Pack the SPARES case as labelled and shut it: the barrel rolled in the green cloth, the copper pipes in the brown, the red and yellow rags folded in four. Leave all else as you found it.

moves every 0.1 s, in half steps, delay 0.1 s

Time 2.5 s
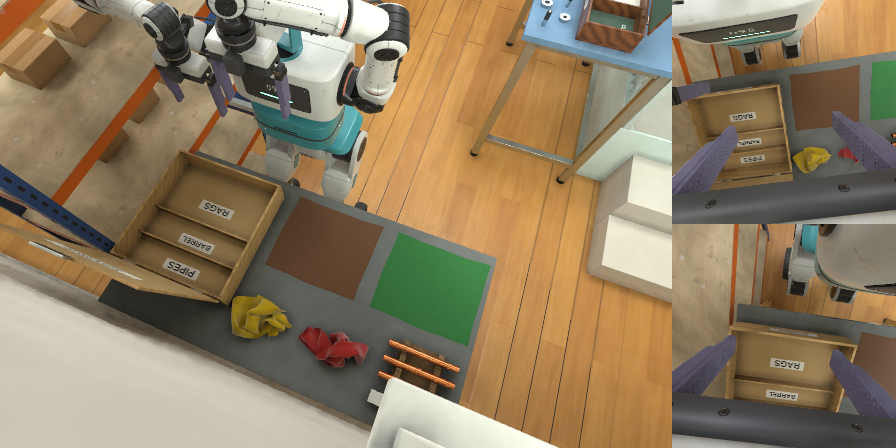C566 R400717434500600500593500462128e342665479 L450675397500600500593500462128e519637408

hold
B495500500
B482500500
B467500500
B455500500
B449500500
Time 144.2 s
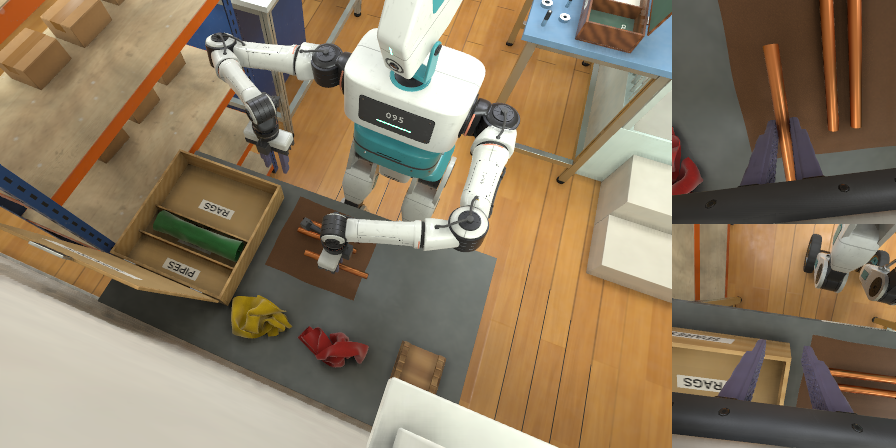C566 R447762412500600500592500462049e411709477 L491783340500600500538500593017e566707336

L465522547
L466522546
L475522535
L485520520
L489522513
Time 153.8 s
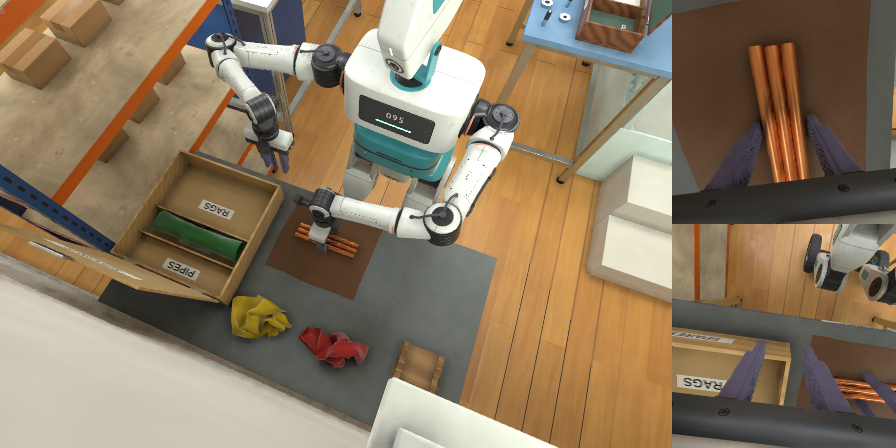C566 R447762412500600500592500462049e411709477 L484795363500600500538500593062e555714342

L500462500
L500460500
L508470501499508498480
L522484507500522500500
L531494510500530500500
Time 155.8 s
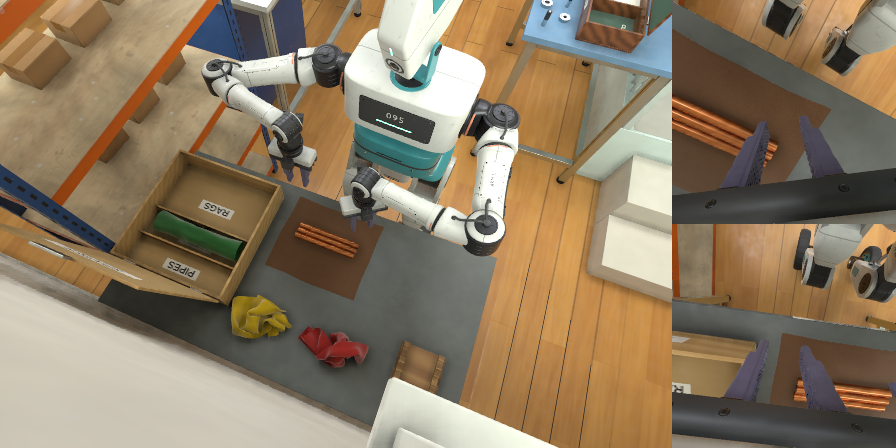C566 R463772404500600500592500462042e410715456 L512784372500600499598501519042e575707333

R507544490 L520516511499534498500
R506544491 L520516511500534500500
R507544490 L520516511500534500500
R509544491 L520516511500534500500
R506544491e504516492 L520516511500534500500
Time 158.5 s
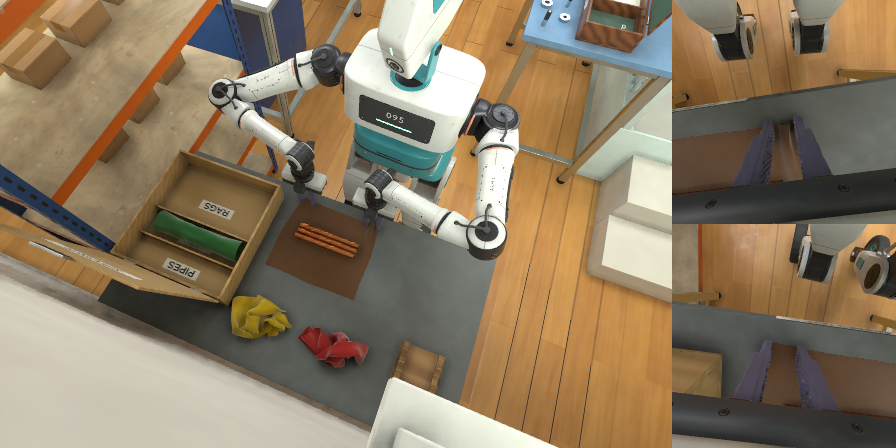C566 R468796399500600500592500462032e412726450 L521796377500600500592500462023e578712332

R504502499502500499490 L497506502500500500496
L496506501
R503504498 L496506501500500500495
R503504498
R503504498500500500490 L497504502502500499496
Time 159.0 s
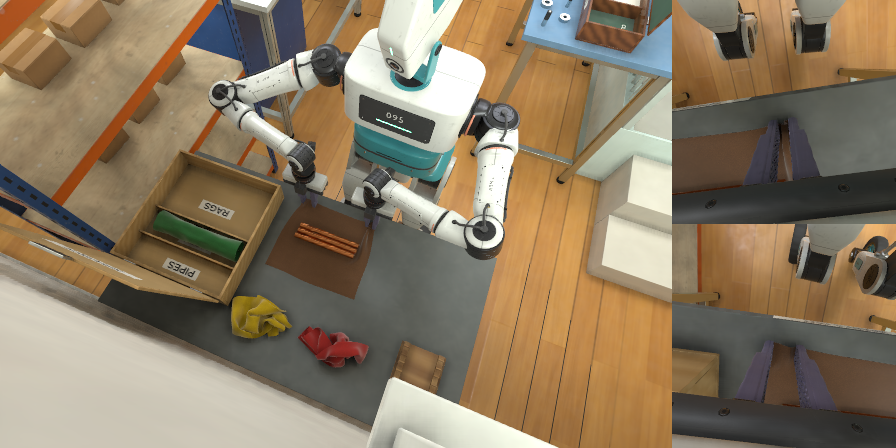C566 R469796399500600500592500462022e413727449 L520796378500600499592500462014e577712332

R504504499500500500490 L497504502
R504502499500500500490 L497506502500500500497
R504504499500500500490 L497506502
R502504499500500500494 L498506501
R502504499 L498504501
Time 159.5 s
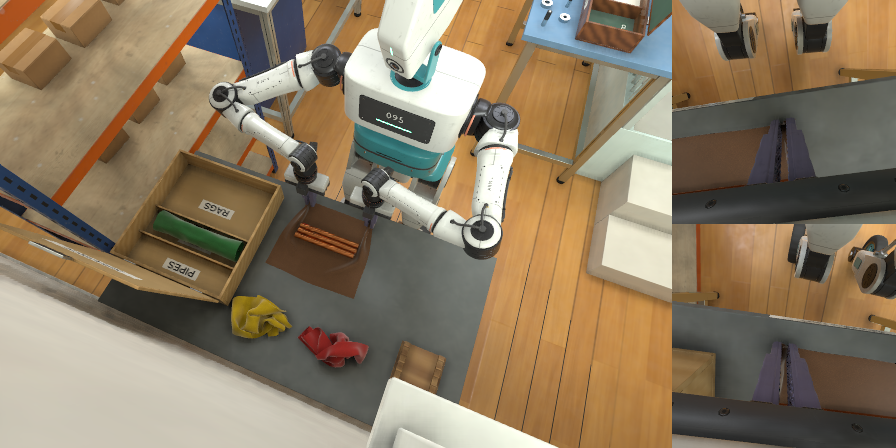C566 R470796398500600500592500462004e413727447 L519796378500600499592500462008e576712333

R500504500500500500495 L498504501
hold
L500506500
R500504500
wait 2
R498494497 L499496496
R495484493503498500500 L498486494502500499500
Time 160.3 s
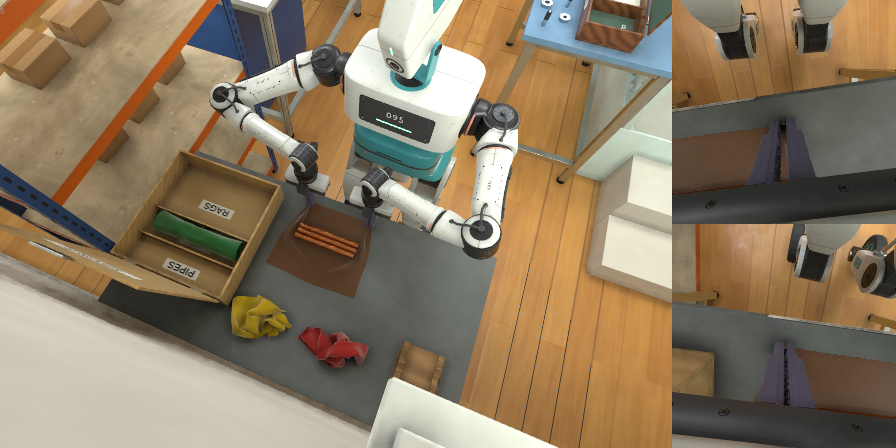C566 R471796398500600499592500462003e413727447 L518796378500600499593500462008e576713333

R496476491 L497478492
R496474491 L497472492
R496472491 L496472488
R495470486 L495472486
R494472485 L494472485
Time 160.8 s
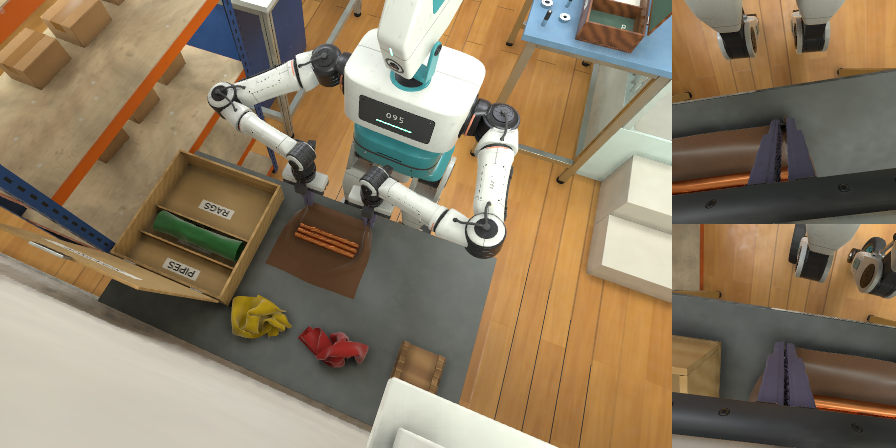C566 R469790396500600501593500463003e413725445 L518790376500600500592500462008e577709332

R493476483 L493474483
R493478480 L492478481
R492482479 L491482477
R491484477 L491484477
R490486475 L491486477
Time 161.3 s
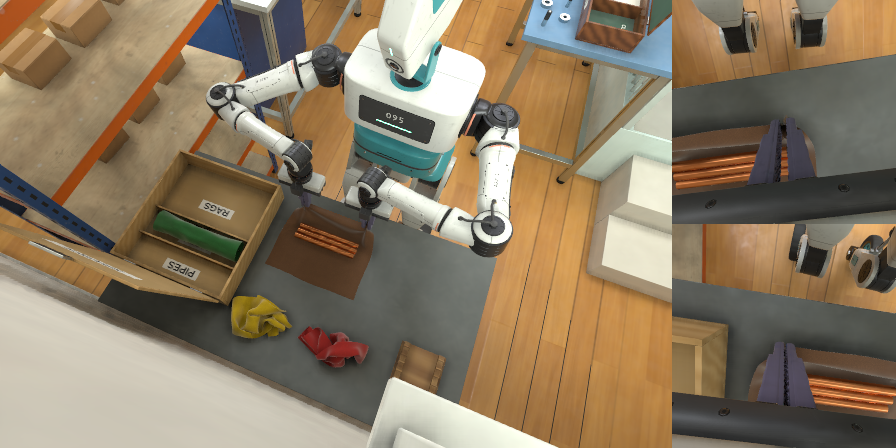C566 R468783391500600501593501463003e413722442 L516783371501600500592500462008e579706332

R490488475505500497500 L491488477506500498500
R491490477509500496500 L490490475509500496500
R490494475512500496500 L490494475512500496500
R490496475512500496500 L490498475512500496500
R491500474512500496500 L489500474514500495500
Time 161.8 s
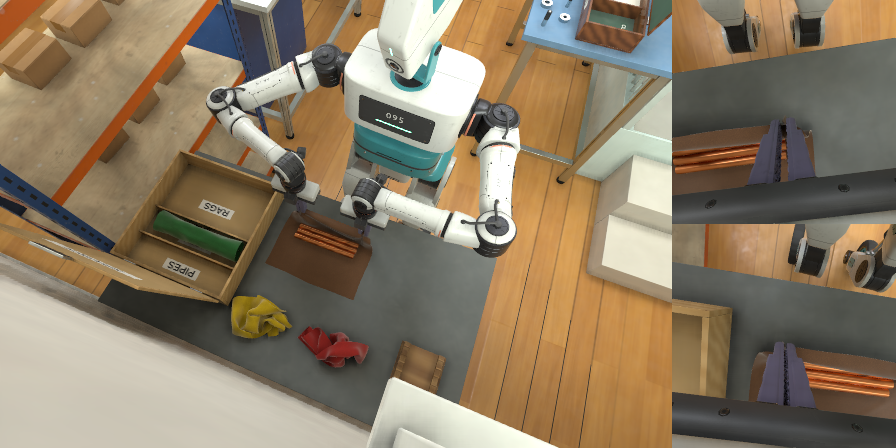C566 R465780384503600507593500463003e415721436 L513780365503600507592500462008e580706332

R490502473514500495500 L489502474513500494500
R488506472514500495500 L489506474513500494500
R489510474513500494500 L490510475514500495500
R491512477513500494500 L491512477514500495500
R492514481514500495500e514492471 L492514479514500495500
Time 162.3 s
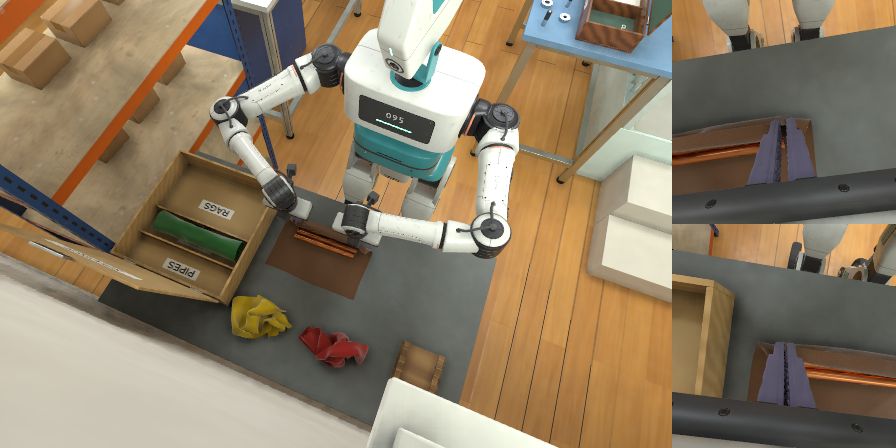C566 R462781377508598520593500463003e418722428 L510781357508598520592500462008e578709332

R492518481514500495500e516486467 L492518481514500495500
R493518483514502495500e518496467 L493520483514500495500
R495518486512500496500e518504473 L495518486513500494500
R495518489510500497500e517506476 L495518489511500495500
R496516491509500496500e515504480 L497516492509500496500
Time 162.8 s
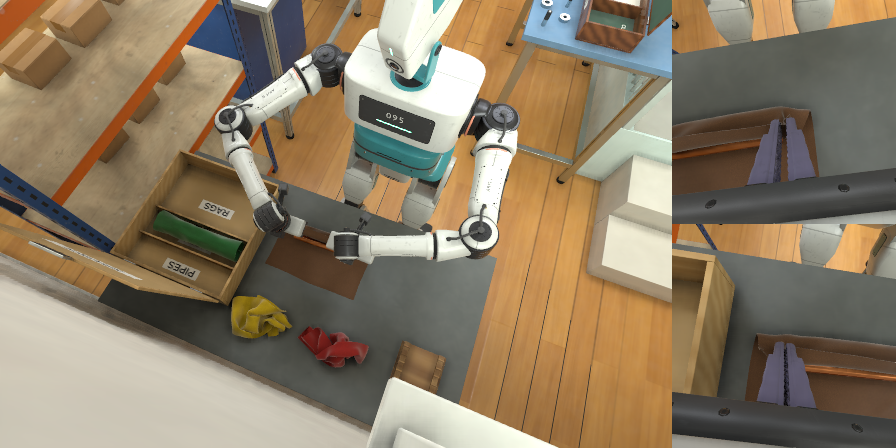C566 R460786372513593533593500463003e423721420 L508786353514593533592500462008e573715334

R499516496509500496500e513500481 L499516496509500496500
R499510498
R499502498 L499502498
R500500500500500500500
R500500500 L500500500
